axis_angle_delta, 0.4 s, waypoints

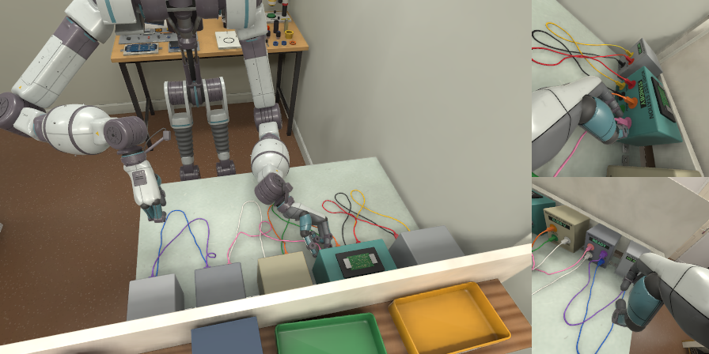R 611 -134 162, 1 14 -99, 100 -1 1, 10, tips 24 37 133, 26 80 135, 9 54 93. L 783 325 67, 96 1 -29, 11 -94 32, 10, tips 22 -37 153, 23 -79 155, 9 -55 88. Base. Camera 1180 28 943, -63 17 -76, 21 98 4

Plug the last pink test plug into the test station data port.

right position: 0.0 0.0 0.0; gripper: 1.0; thumb: 0.0 -0.1 0.0; index: 0.0 0.0 0.0; middle: 0.0 0.0 0.0
left position: 0.0 0.0 0.0; gripper: 0.9; thumb: -0.1 0.0 0.0; index: 0.0 0.0 0.0; middle: -0.1 0.0 0.9
base: 0.0 0.0 0.0
